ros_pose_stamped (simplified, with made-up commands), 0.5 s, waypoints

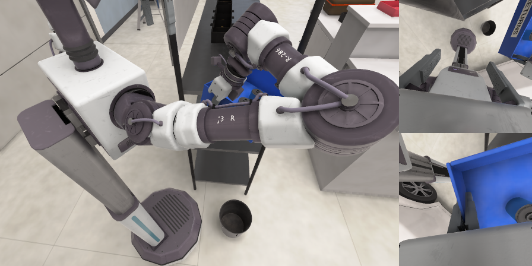R 293 -204 1296, -17 36 -92, 99 4 -17, 3. L 308 32 1494, 0 0 -100, 0 -100 0, 104. Camera -52 -508 1718, 43 47 -77, 70 -71 -4
right_pose: {position: {x: 0.2931, y: -0.2040, z: 1.2961}, orientation: {x: -0.688, y: -0.697, z: -0.070, w: 0.192}}
right_gripper: {position: 0.0033}
left_pose: {position: {x: 0.3077, y: 0.0317, z: 1.4943}, orientation: {x: -1.000, y: 0.000, z: 0.001, w: 0.001}}
left_gripper: {position: 0.1040}

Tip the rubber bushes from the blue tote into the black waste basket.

right_pose: {position: {x: 0.2945, y: -0.2686, z: 1.2624}, orientation: {x: -0.753, y: -0.619, z: -0.091, w: 0.204}}
right_gripper: {position: 0.0004}
left_pose: {position: {x: 0.3077, y: 0.0328, z: 1.4940}, orientation: {x: -1.000, y: 0.000, z: 0.000, w: 0.001}}
